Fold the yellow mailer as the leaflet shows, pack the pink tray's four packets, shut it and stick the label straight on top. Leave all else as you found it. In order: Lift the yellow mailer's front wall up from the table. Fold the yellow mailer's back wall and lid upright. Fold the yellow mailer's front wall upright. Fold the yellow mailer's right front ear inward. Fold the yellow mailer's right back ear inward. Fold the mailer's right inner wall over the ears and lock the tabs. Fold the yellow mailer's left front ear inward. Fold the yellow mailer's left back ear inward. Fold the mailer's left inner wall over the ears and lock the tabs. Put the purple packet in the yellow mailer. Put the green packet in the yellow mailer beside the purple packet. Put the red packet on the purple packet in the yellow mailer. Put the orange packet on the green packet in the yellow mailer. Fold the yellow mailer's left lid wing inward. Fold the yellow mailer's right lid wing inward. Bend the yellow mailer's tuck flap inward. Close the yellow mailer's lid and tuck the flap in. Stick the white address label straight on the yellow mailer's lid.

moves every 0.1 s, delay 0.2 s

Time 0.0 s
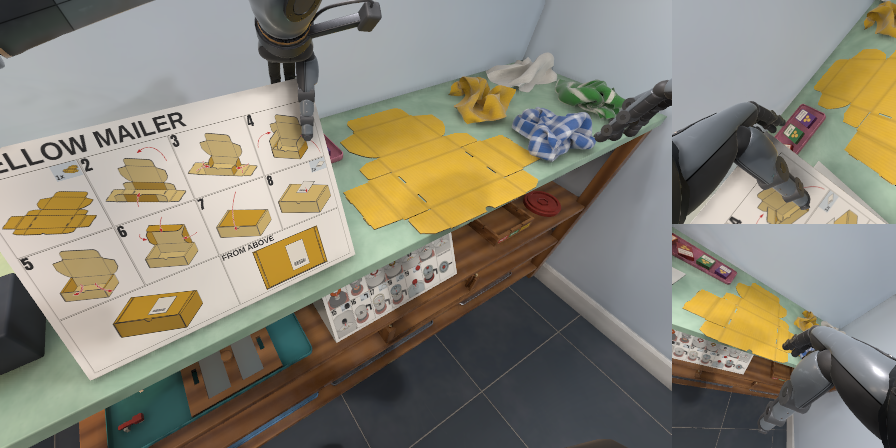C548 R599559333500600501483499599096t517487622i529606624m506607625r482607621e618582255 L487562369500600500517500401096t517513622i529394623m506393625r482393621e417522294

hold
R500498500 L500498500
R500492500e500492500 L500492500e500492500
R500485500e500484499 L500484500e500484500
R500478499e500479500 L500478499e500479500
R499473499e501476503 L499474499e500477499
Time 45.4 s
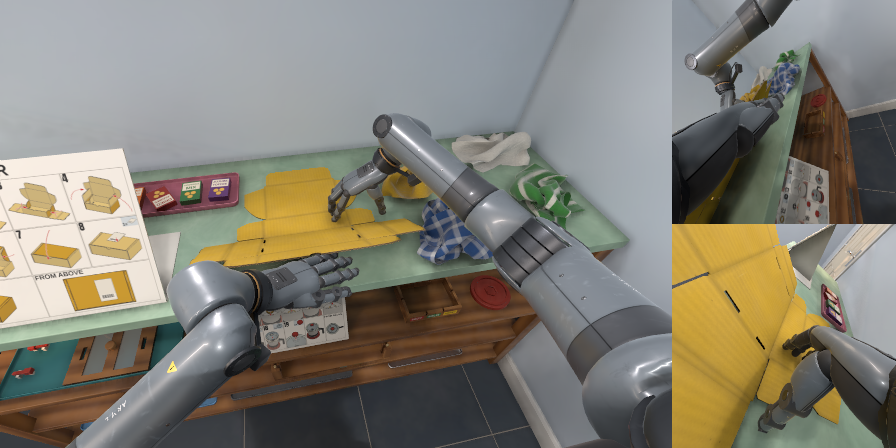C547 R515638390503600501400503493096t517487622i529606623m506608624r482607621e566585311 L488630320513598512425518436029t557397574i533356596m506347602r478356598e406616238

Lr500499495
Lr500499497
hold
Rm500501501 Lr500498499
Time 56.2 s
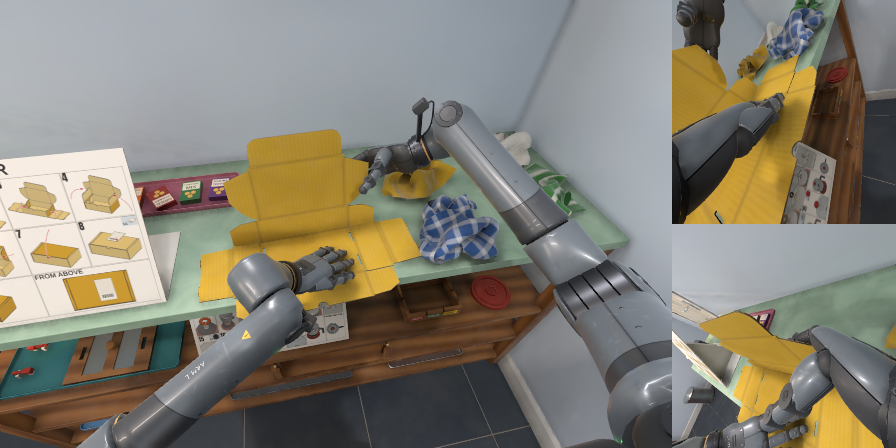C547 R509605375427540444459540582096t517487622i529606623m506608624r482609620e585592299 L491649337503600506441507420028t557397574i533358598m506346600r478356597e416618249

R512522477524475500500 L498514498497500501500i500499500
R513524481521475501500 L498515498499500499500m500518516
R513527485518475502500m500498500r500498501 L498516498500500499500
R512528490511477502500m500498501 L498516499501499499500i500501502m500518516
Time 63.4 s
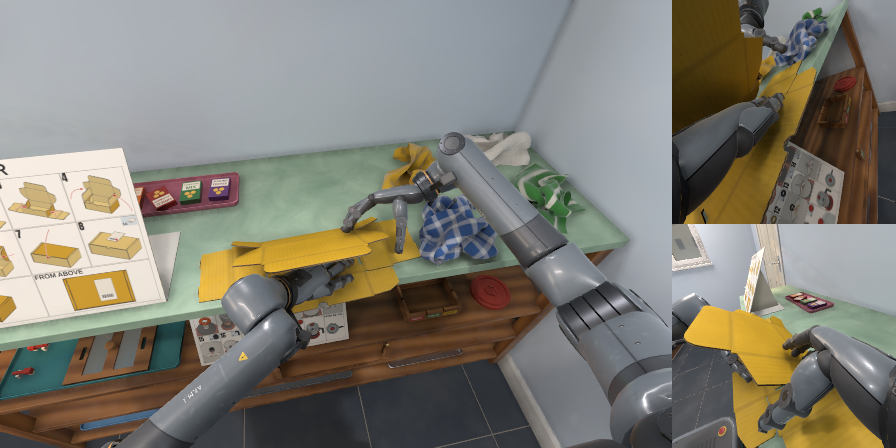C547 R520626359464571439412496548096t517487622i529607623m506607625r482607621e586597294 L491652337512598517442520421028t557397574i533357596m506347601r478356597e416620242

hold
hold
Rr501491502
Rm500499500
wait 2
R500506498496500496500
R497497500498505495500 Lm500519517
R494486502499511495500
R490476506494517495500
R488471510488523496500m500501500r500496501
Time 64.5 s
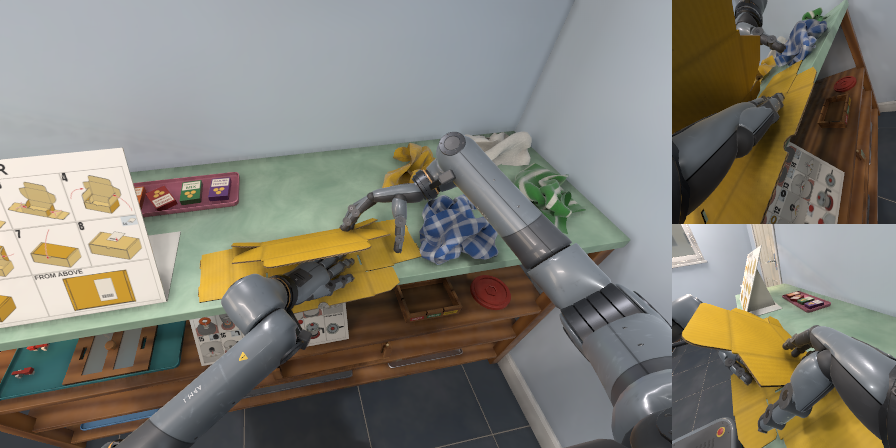C548 R519625359463572441415498552096t517487622i529607623m506606625r482605622e587597293 L492652337512598517442521421028t557397574i533357596m506347601r478356597e416620242

R486473515482525497500r500500501e506491502
R486477519478524499500r500502500
R488481521479521500500r500503499 Lm500518516
R490486521480518501500r500503499
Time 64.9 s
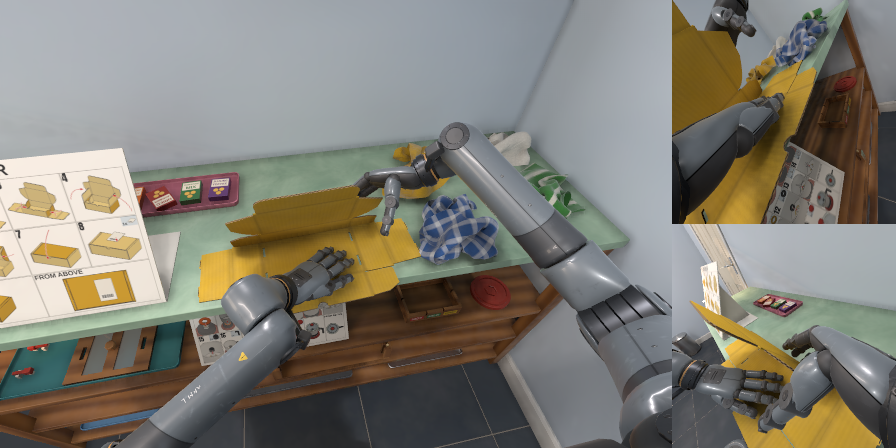C547 R513612365444560442439518577096t517487622i529607623m506607625r483601623e591594293 L491652337512598517442520421028t557397574i533357596m506347602r478356597e415620242

R492489521482516502500r500504499
R494492522483514503500r500503499
R497494523484511505500r500502499
R499496524484509507500
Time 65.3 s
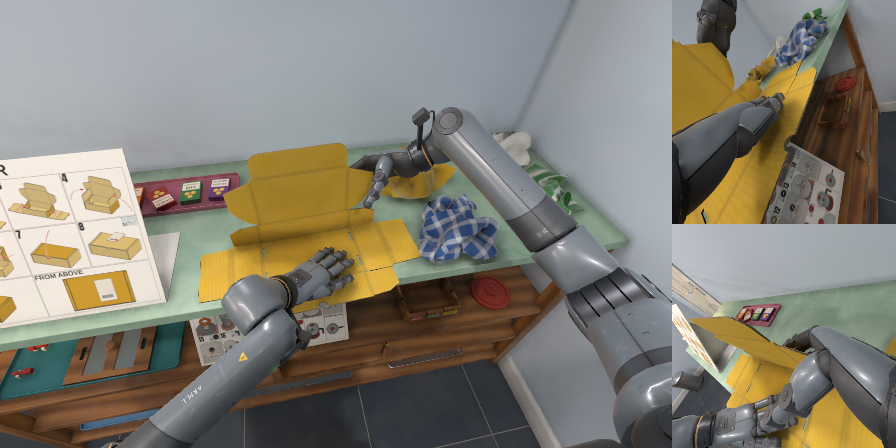C547 R509606374429542443458539582096t517487622i529607623m506607625r482606622e587592297 L491652337512598517442521421028t557397574i533357596m506347602r478356597e415620242

R499497524483509508500
R499498522484508507500
R499499514491505504500
R499500505497502502500
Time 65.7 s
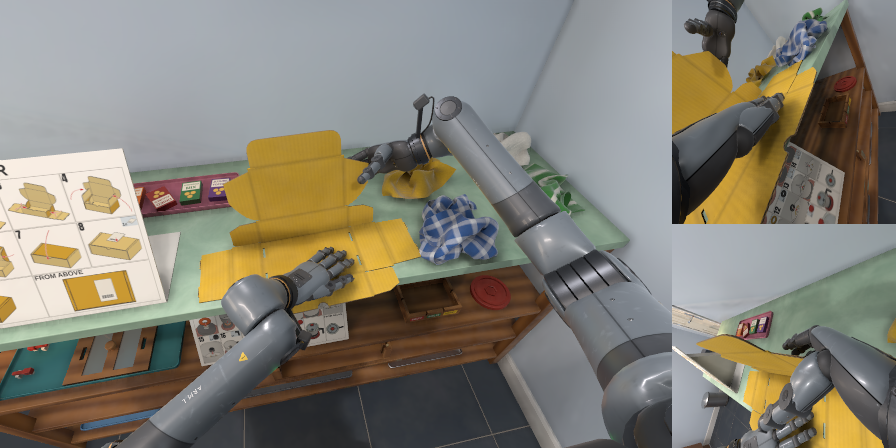C547 R508603383419521445462552576096t517487622i529607623m506607625r482606621e582591302 L491652337512598517442521421028t557397574i533357596m506347602r478356597e415620242

hold
hold
hold
hold
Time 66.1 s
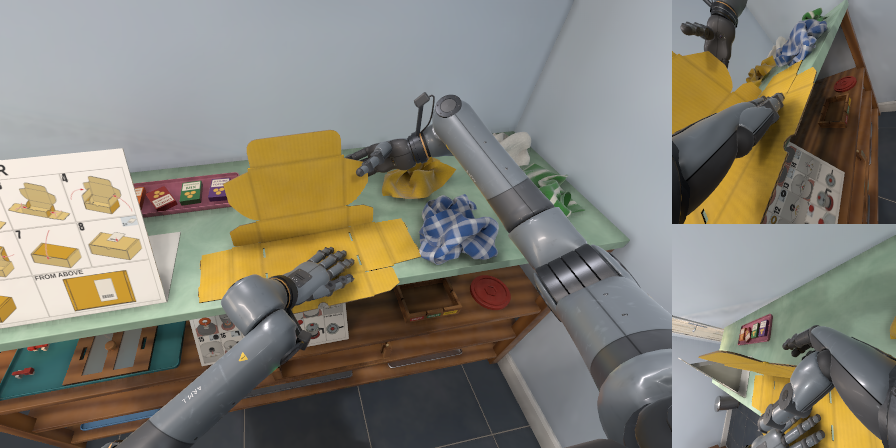C547 R508603385417516447463555575096t517487622i529607623m506607625r482606621e579590304 L491652337512598517442521421028t557397574i533357596m506347602r478356597e415620242

R501501502
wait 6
Lm500518515
hold
hold
Lm500518516
hold
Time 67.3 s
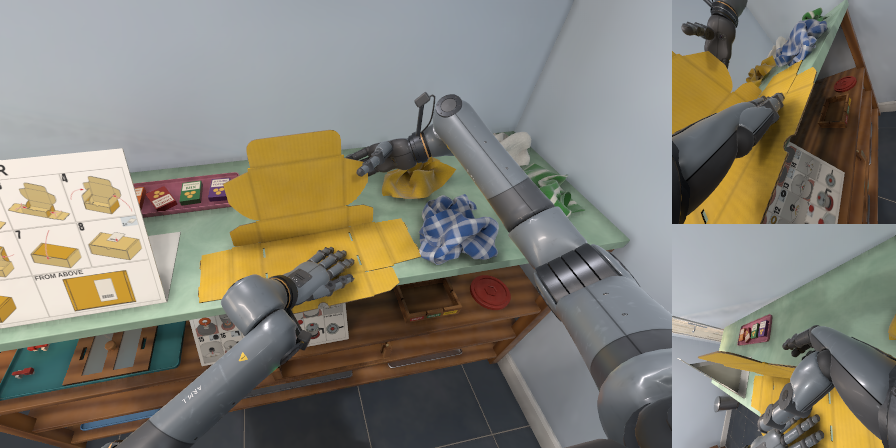C548 R508603385417516447463555575096t517487622i529607623m506607625r482606621e579590304 L491652337512598517442521421028t557397574i533357596m506347601r478356597e415620242

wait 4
Lm500519517
hold
hold
Lm500518517
hold
hold
Lm500518516
Lm500517516
Lm500517515
hold
hold
Lm500518516
hold
hold
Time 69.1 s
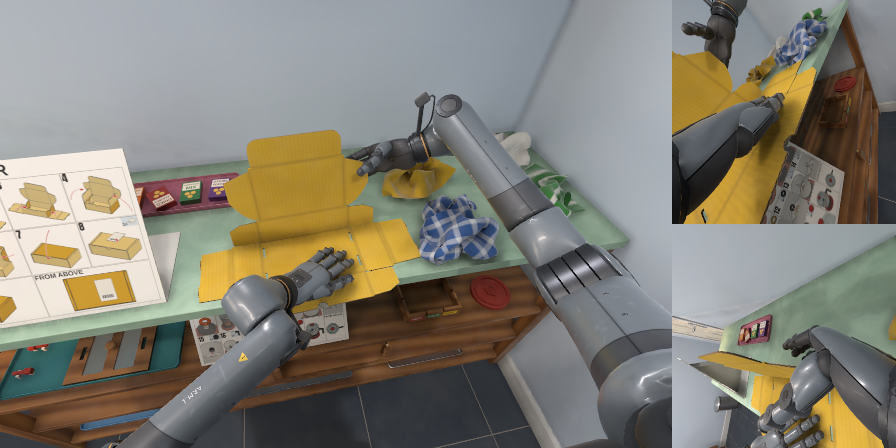C547 R508603385417516447463555575096t517487622i529607623m506607625r482606621e579590304 L491652337512598517442521421028t557397574i533357596m506347601r478356597e415620242

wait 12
Lm500518515
hold
hold
R497503487510492495500 L499504496489497507500m500518516
R495505472521484491500 L499500494484495510500m500519516
R499508466526482490500 L499502494485496509500m500520517
R505512467527482492500 L498506496489498507500
R510516470526480496500
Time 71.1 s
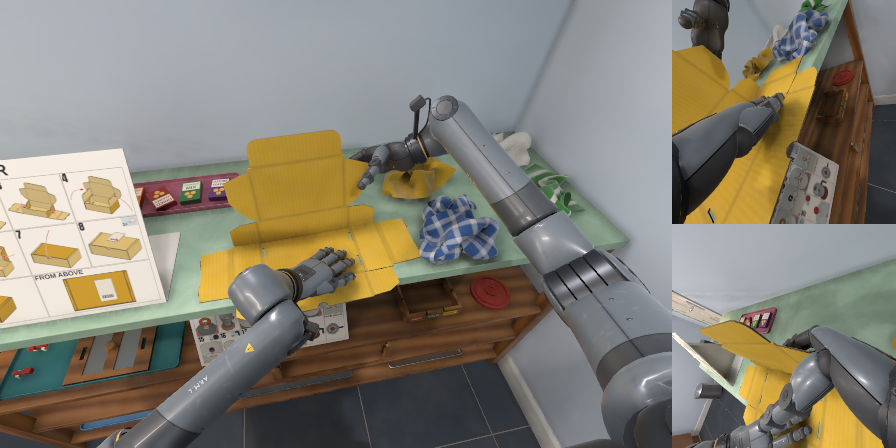C547 R507605377428534440456543579096t517487622i529607623m506607625r482607621e582591302 L492650336505599509444510418029t557397574i533357596m506347600r478356597e417620245

R512519474524477500500 L497511497494499502500
R513521480523476502500 L497514498497499500500m500520518
R513524484521475503500 L497516498500500499500
R513527489514476503500m500499500 L497517498502500499500
